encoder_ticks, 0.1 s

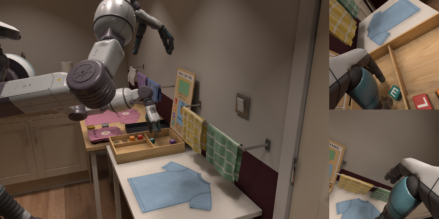R joints 120 20 -53 94 61 -114 58, 726 5 1416, 0 0 -100, 100 0 0, 119, tips 21 -14 152, 30 130 154, 6 130 155. L joints 58 43 -20 85 71 -86 -54, 751 389 878, 2 13 -99, -40 91 11, 25, tips 21 -27 153, 22 -89 155, 9 -54 93. Torso joints 478. Base. Camera 626 -1180 1543, 12 94 -31, 99 -13 -1
3416,2275,1441,3114,2737,750,2708,119,21,-14,152,30,130,154,6,130,155,2706,2537,1825,3013,2861,1075,1433,25,21,-27,153,22,-89,155,9,-54,93,478,0,0,2048

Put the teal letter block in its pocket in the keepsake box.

3416,2275,1441,3114,2737,751,2708,119,21,-14,152,30,130,154,6,130,155,2685,2541,1839,3026,2848,1092,1493,25,21,-27,153,22,-90,155,9,-54,92,478,0,0,2048
